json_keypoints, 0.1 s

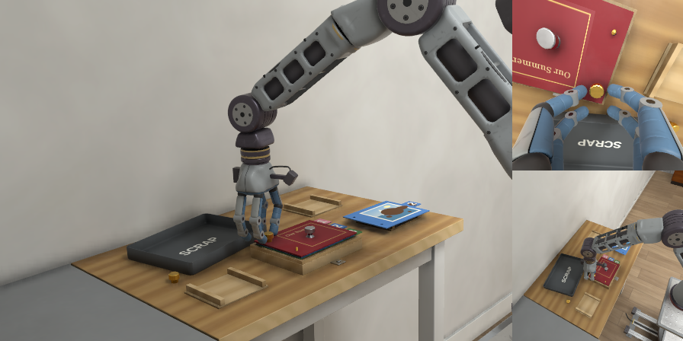R 850 164 56, 0 0 -100, -30 95 0, 29, tips 18 -23 147, 18 22 147, -18 22 146, -18 -22 146. Base. Camera -68 998 492, 72 -65 -24, -68 -73 -6
{"arm": {"points": [850.0, 164.0, 176.1, 857.1, 140.5, 56.1, 842.5, 187.5, 56.1], "thumb": [18.0, -22.7, 146.6], "index": [18.4, 22.5, 146.7], "middle": [-18.4, 22.4, 146.4], "ring": [-18.4, -22.4, 146.4]}, "base": [0.0, 0.0, 0.000]}

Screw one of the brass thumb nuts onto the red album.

{"arm": {"points": [844.2, 172.6, 176.2, 862.8, 156.2, 56.2, 825.4, 188.2, 56.1], "thumb": [18.0, -22.6, 146.7], "index": [18.4, 22.4, 146.8], "middle": [-18.4, 22.0, 146.5], "ring": [-18.4, -21.7, 146.1]}, "base": [-0.1, 0.0, 0.000]}
